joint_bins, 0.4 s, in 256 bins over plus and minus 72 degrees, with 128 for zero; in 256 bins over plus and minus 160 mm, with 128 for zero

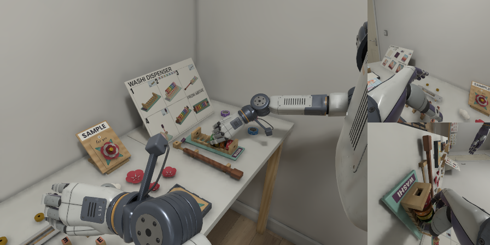R joints -18 46 6 96 96 -39 -123, 479 -403 40, 72 -13 -68, 19 98 1, 27, tips 15 16 124, 16 71 125, 7 45 63, -10 43 56, -22 42 51. L joints 2 23 -14 132 -4 -58 77, 540 170 254, 61 -50 -61, -77 -56 -30, 96, tips 15 12 123, 21 -106 124, 4 -106 125, -13 -107 122, -28 -104 102. Torso joints 760. Base. Camera 221 396 597, 39 -78 -50, -90 -43 -3

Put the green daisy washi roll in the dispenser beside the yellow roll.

128 127 128 127 129 128 126 31 128 126 128 128 130 128 128 128 127 128 128 128 128 128 128 128 128 128 128 128 128 128 255 128 128 128 128 128 128 128 128 128 128 128 128 128 128 128 128 128 128 128
